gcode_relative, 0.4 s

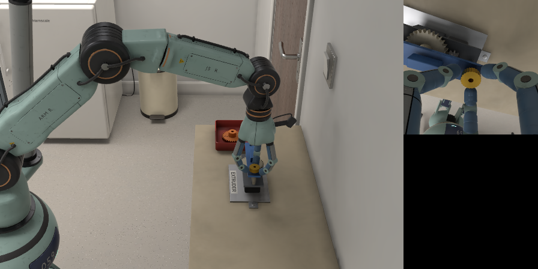R 538 218 106, 0 0 -100, 3 -100 0, 30, tips 0 -23 146, 20 12 146, -20 11 146. Base. Camera 657 -823 890, -20 81 -55, 97 24 0

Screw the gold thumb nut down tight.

G91 G1 X0.0 Y0.0 Z0.0 A-0.4 B-0.4 C47.8 S32.5
